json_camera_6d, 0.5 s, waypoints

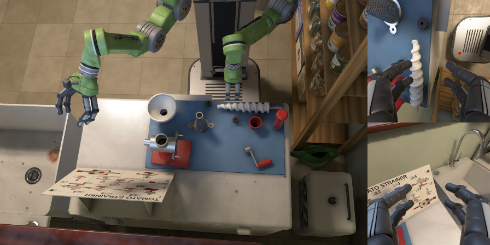R -353 -21 1133, -38 86 35, -84 -48 26, 64, tips 18 -40 147, 18 40 146, -18 40 146, -18 -40 146. L 200 -135 1454, 8 56 83, 7 -83 55, 64, tips 18 40 146, 18 -40 147, -18 -40 147, -18 40 147. Base. Camera 1424, -10 -34 -94
{"right": {"position": [-0.353, -0.021, 1.133], "rotation": [-0.392, 0.190, -0.900, -0.838, -0.477, 0.264], "gripper": 0.064, "thumb": [0.018, -0.040, 0.147], "index": [0.018, 0.040, 0.146], "middle": [-0.018, 0.040, 0.146], "ring": [-0.018, -0.040, 0.146]}, "left": {"position": [0.200, -0.135, 1.454], "rotation": [-0.994, -0.012, 0.109, 0.070, -0.832, 0.551], "gripper": 0.064, "thumb": [0.018, 0.040, 0.146], "index": [0.018, -0.040, 0.147], "middle": [-0.018, -0.040, 0.147], "ring": [-0.018, 0.040, 0.147]}, "base": [0.000, 0.000, 0.000]}

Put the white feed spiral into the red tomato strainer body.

{"right": {"position": [-0.354, -0.023, 1.132], "rotation": [-0.392, 0.189, -0.900, -0.838, -0.477, 0.265], "gripper": 0.064, "thumb": [0.018, -0.040, 0.147], "index": [0.018, 0.040, 0.147], "middle": [-0.018, 0.040, 0.147], "ring": [-0.018, -0.040, 0.147]}, "left": {"position": [0.200, -0.136, 1.454], "rotation": [-0.995, -0.014, 0.095, 0.065, -0.829, 0.555], "gripper": 0.064, "thumb": [0.018, 0.040, 0.146], "index": [0.018, -0.040, 0.147], "middle": [-0.018, -0.040, 0.147], "ring": [-0.018, 0.040, 0.147]}, "base": [0.045, 0.019, -0.026]}
